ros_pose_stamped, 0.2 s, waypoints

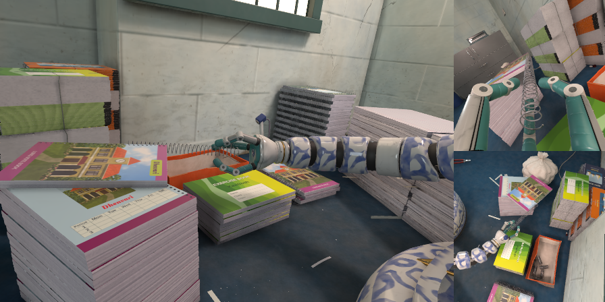R 687 59 238, 45 89 0, 44 -22 -87, 37, tips 0 -27 146, 23 13 147, -22 13 146. Camera 140 490 480, 73 -61 -33, -61 -78 9
pose: {position: {x: 0.6872, y: 0.0590, z: 0.2375}, orientation: {x: -0.706, y: -0.017, z: -0.335, w: 0.624}}
gripper: {position: 0.0367}
thumb: {thumb_x: 0.0000, thumb_y: -0.0266, thumb_z: 0.1463}
index: {index_x: 0.0233, index_y: 0.0130, index_z: 0.1467}
middle: {middle_x: -0.0223, middle_y: 0.0132, middle_z: 0.1461}

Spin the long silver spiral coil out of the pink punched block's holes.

pose: {position: {x: 0.6875, y: 0.0586, z: 0.2378}, orientation: {x: -0.679, y: 0.187, z: -0.143, w: 0.695}}
gripper: {position: 0.0365}
thumb: {thumb_x: 0.0000, thumb_y: -0.0258, thumb_z: 0.1463}
index: {index_x: 0.0232, index_y: 0.0129, index_z: 0.1468}
middle: {middle_x: -0.0225, middle_y: 0.0134, middle_z: 0.1462}
